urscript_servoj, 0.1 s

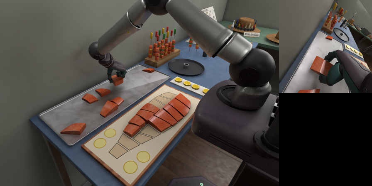R joints -7 63 7 67 133 -68 -42, 654 -8 62, 12 -2 -99, -17 -99 0, 47, tips 15 16 124, 23 78 125, 6 78 125, -10 41 61, -21 40 55. Torso joints 779. Base. Camera 21 580 571, 51 -64 -57, -77 -63 2
servoj([-0.1227, 1.1052, 0.1211, 1.1647, 2.3150, -1.1802, -0.7249])
rq_move(129)
set_thumb([0.015, 0.016, 0.124])
set_index([0.023, 0.078, 0.125])
set_middle([0.006, 0.078, 0.125])
set_ring([-0.010, 0.041, 0.061])
set_little([-0.021, 0.040, 0.055])
set_torso([0.779])
set_base([0.000, 0.000, 0.0000])

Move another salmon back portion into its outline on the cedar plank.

servoj([-0.1358, 0.9248, 0.0974, 1.4819, 2.2899, -1.0695, -0.6337])
rq_move(169)
set_thumb([0.015, 0.019, 0.124])
set_index([0.023, 0.076, 0.125])
set_middle([0.006, 0.076, 0.125])
